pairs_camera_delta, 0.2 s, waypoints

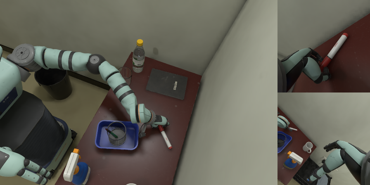R -252 170 421, -6 51 86, 93 35 -14, 81, tips 13 -10 103, 18 89 104, 3 90 105. L 105 169 913, 5 50 87, -99 16 -3, 7, tips 15 -25 90, 15 -51 91, 6 -37 55. Camera 864, 5 -51 -86

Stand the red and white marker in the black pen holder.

L: position x=+0 y=-4 z=-7 grip=-7 thumb thumb_x=+0 thumb_y=-3 thumb_z=-2 index index_x=+0 index_y=+4 index_z=-2 middle middle_x=+0 middle_y=+0 middle_z=-1
